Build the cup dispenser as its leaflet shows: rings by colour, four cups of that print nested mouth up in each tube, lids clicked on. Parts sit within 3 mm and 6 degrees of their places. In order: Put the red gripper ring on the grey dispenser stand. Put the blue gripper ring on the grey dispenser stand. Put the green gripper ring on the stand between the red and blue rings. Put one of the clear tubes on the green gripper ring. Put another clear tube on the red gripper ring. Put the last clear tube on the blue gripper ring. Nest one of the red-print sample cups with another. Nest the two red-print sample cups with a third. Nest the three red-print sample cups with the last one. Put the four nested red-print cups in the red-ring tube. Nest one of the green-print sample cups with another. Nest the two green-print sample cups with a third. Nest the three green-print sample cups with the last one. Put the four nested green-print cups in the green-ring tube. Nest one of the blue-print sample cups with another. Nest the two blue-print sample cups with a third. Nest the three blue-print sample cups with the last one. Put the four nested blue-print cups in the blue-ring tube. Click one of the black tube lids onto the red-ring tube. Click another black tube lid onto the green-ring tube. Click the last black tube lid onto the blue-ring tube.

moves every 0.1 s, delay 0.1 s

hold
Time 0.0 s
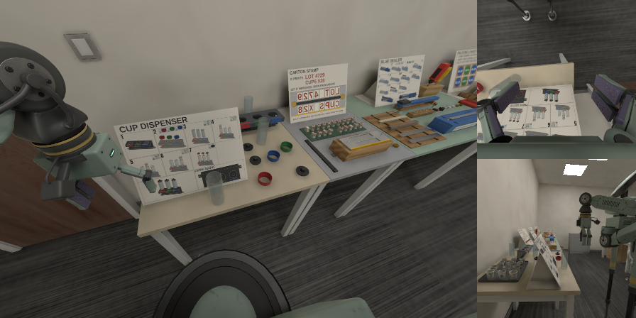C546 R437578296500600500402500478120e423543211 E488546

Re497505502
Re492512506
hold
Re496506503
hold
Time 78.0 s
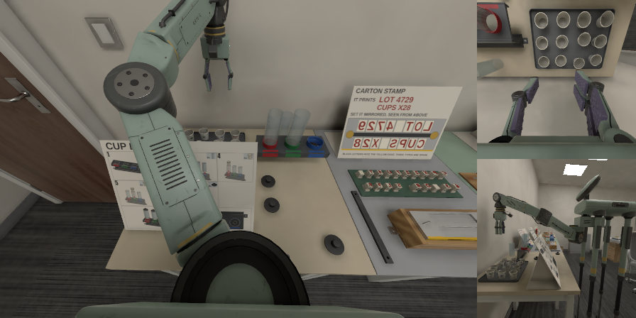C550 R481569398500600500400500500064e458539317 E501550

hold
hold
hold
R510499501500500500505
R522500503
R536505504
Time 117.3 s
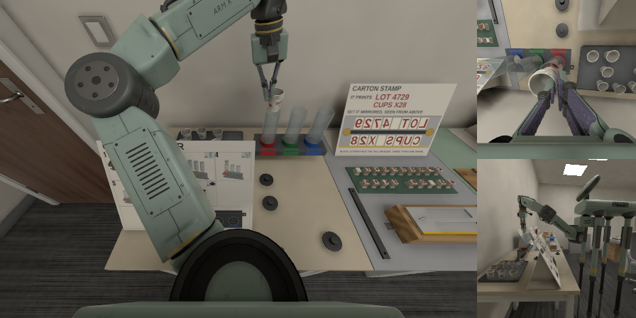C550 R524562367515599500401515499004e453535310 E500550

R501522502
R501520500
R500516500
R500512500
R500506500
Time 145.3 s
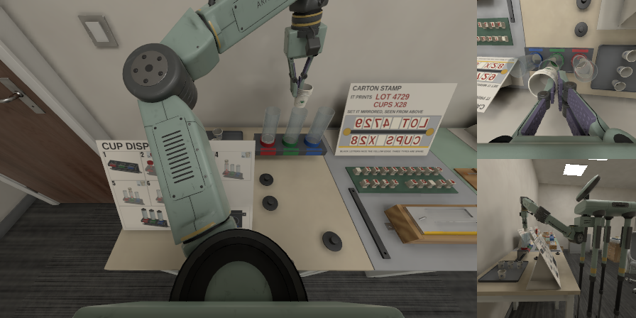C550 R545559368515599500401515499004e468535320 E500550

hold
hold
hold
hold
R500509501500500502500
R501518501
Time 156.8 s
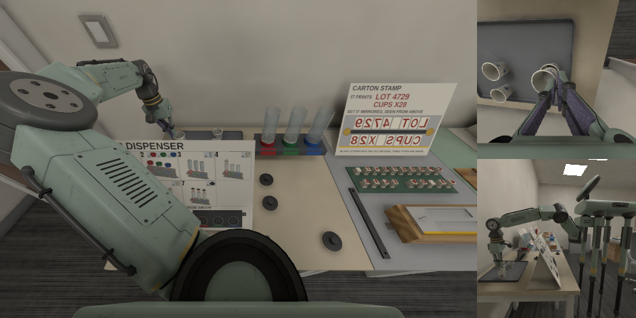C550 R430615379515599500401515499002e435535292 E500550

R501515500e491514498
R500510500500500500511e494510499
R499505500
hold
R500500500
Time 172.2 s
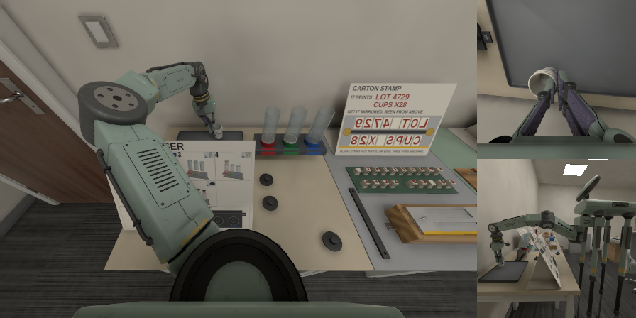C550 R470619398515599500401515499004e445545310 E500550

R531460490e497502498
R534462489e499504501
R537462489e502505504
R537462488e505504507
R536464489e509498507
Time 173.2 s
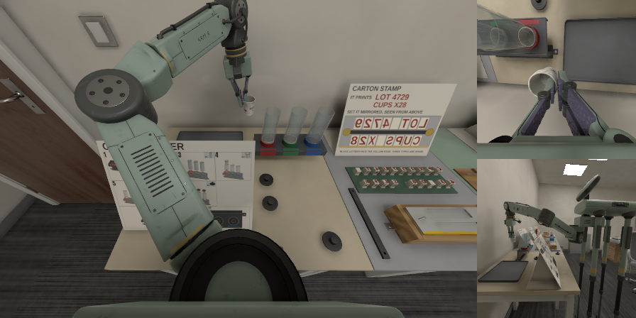C550 R506577387515599500401515499004e451540312 E500550

R532469490
R527475492
R526480492
R528484491
R537487488e520499510
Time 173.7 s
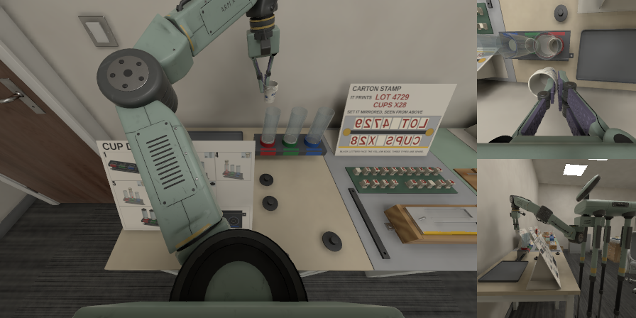C550 R523562381515599500401515499004e461535316 E500550

R545489485
R550493484
R552495484
R551497484e530502512
R550499484e531504512
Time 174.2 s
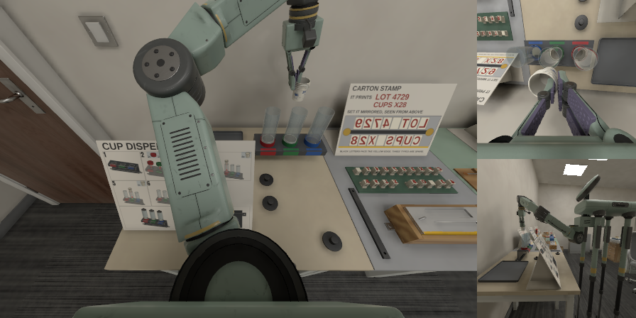C550 R547557374515599500401515499004e474533321 E500550

R542504487e525503508
R533509489
R521511493
R511511497
R504507499
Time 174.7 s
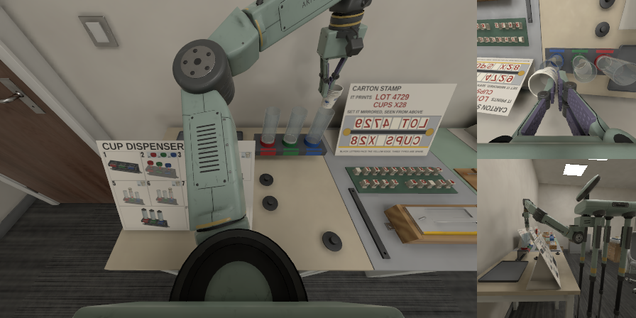C550 R567559368515599500401515499004e487535326 E500550

hold
hold
hold
hold
R501509501500500501500
R502519501500500502500
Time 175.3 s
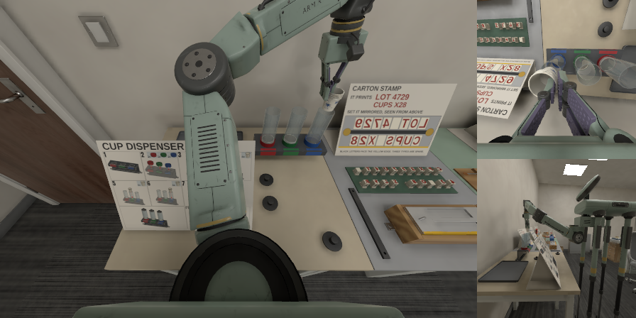C550 R569561367515599500401515499004e487536326 E500550

R502524501
R500521500e494506502
R499516500
R500512500
hold
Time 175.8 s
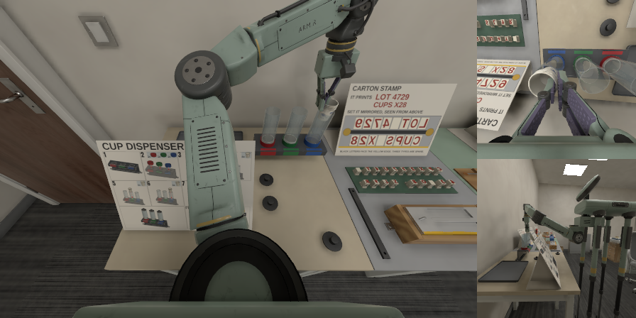C550 R569571368513599500401513499004e485539328 E500550

R500502500
hold
hold
R500500500500500500513
hold
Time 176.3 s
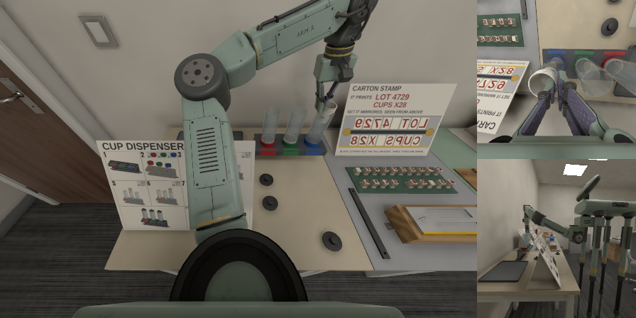C550 R569573368514599500401514499004e484540328 E500550

hold
hold
hold
hold
hold
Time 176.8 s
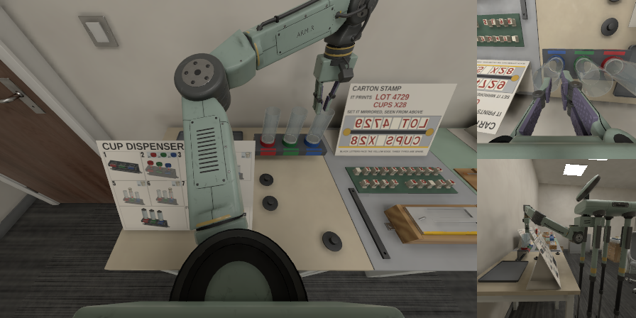C550 R569573368514599500401514499017e484540328 E500550

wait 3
R500494494500500501500
R500490486501500501521
R501493472501500501500
R502501461500500502500e491500498
R503513455e491509502
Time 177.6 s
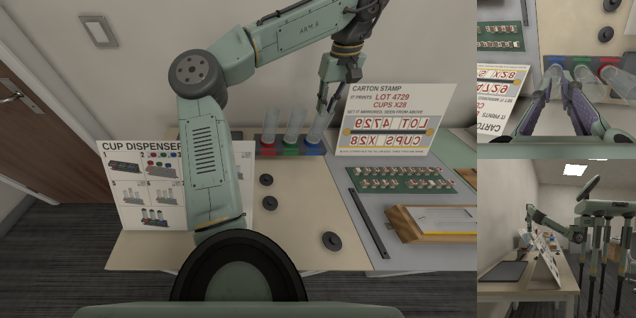C550 R570571359512599501401512499017e483538327 E500550

R503523454499500502500
R502528455499500502500
R502530454499500502500
R502530455499500502500
R502530455499500503500
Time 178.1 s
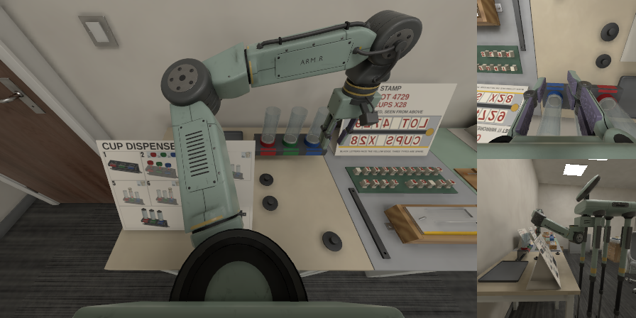C550 R571584335508600501400508499038e478542327 E500550

R502530455e506515508
R502529456499500502500e509517509
R502530455e512510506
R502530455500500502500
R502529456500500502500
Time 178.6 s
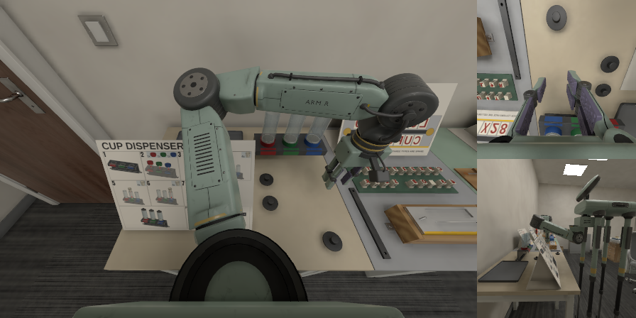C550 R572600310504600501400505499038e481547330 E500550

R502530455499501502500
R502529457499501502500
R502530457499500502500e529498503
R502529466e527500502
R501527475
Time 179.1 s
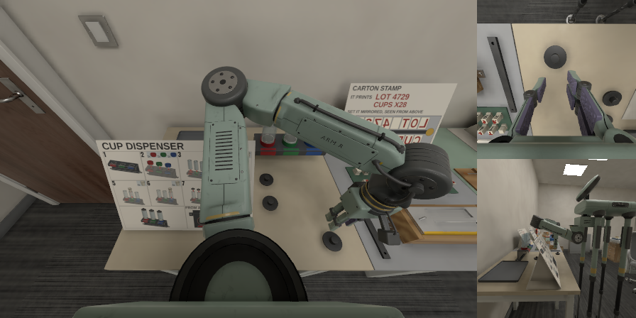C550 R574616287500600501400500499038e495547333 E500550

R501521485499500500500
R500515492
R500507497
hold
hold
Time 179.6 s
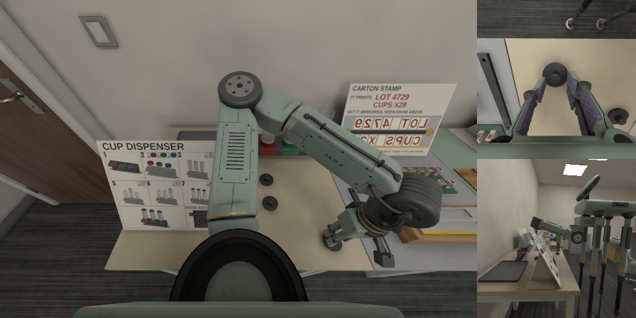C550 R574625281500600500400500499038e502550334 E500550

hold
hold
R501508500
R502516500
R502517500
R501512500
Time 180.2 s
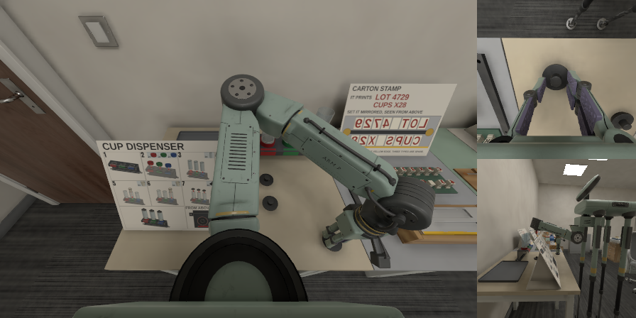C550 R574629281500600500400500499038e503552334 E500550

R500506500
R500502500
hold
R500500500500500500475
hold
hold
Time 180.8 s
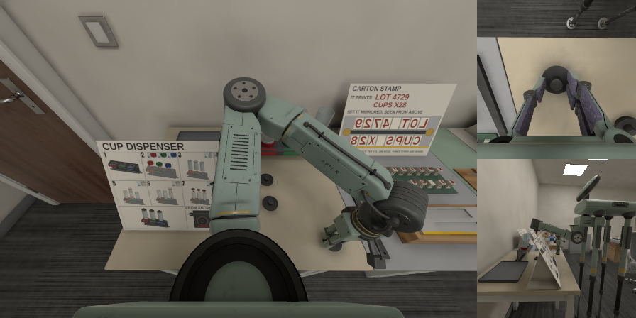C550 R575632281500600500400500499038e504553335 E500550

hold
hold
hold
hold
R499500500500500500492
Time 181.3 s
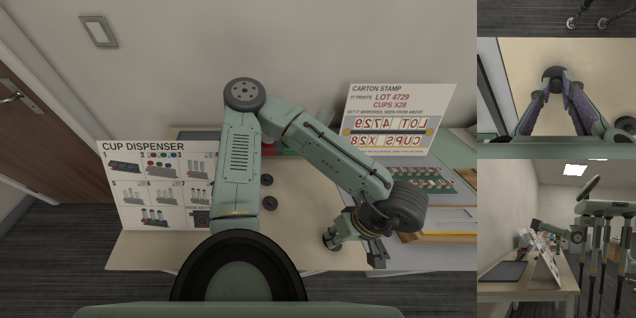C550 R575632281500600500400500499020e504553335 E500550

hold
R500500500
hold
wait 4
R498490504
R495478511
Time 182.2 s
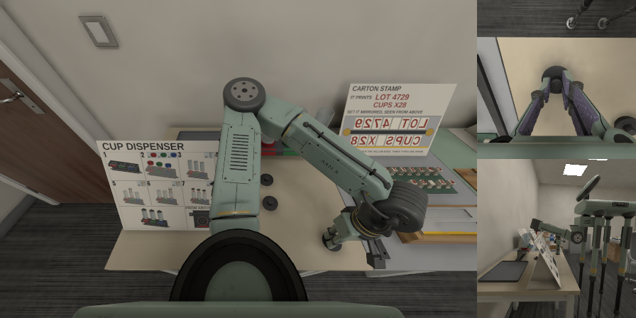C550 R574632281500600500400500499020e504553335 E500550

R489470522e469487494
R484467531
R482465537
R481467538500500501500
R481468538
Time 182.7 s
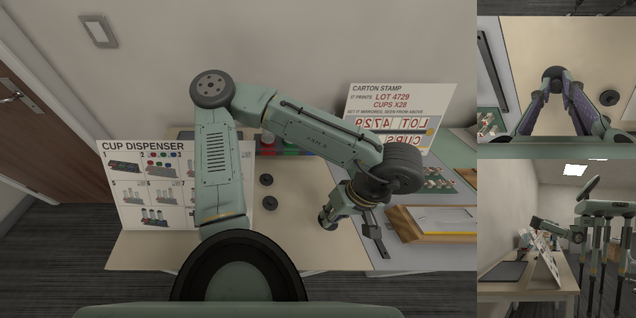C550 R568616294501600500400501499020e486549332 E500550

R480467539
R481468538
R481467539
R481467539e480494489
R481468539e483493490
